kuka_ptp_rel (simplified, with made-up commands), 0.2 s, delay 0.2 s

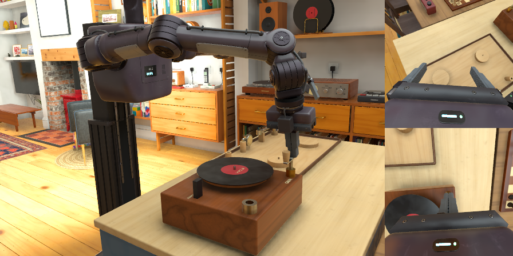R joints 99 7 -126 33 -67 44 -142, 682 -151 916, 4 21 -98, 100 -8 2, 0. L joints 76 78 -72 92 -57 14 -113, 581 371 970, 49 -41 -76, -65 -76 0, 110. Torso joints 686. Base. Camera 904 -1000 1202, -51 82 -24, 85 52 -5

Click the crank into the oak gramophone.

R: PTP_REL {A1 0.47, A2 0.75, A3 0.95, A4 1.33, A5 -0.37, A6 -1.01, A7 0.12}
R: GRIP(5.0)
L: PTP_REL {A1 -0.03, A2 0.15, A3 0.02, A4 0.18, A5 0.06, A6 0.01, A7 0.05}
